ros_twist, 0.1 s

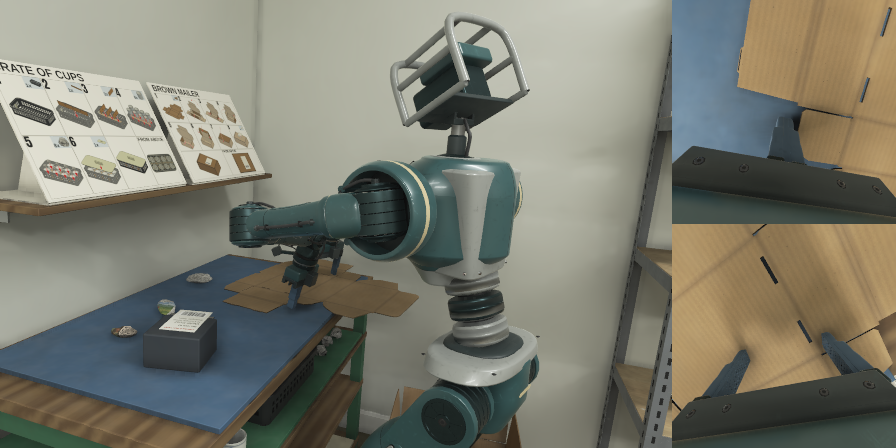R 612 -275 28, 19 -1 -98, -8 -100 0, 101. L 477 3 29, 25 6 -97, 23 -97 0, 0. Base. Camera -436 928 518, 63 -75 -19, -76 -65 6

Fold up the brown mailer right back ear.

right_twist: {linear: {x: 0.000, y: 0.000, z: 0.000}, angular: {x: 0.00, y: 0.00, z: 0.00}}
right_gripper: {position: 0.101}
left_twist: {linear: {x: 0.006, y: -0.038, z: -0.005}, angular: {x: 0.00, y: 0.00, z: 0.00}}
left_gripper: {position: 0.000}
cmd_vel: {linear: {x: 0.000, y: 0.000}, angular: {z: 0.00}}
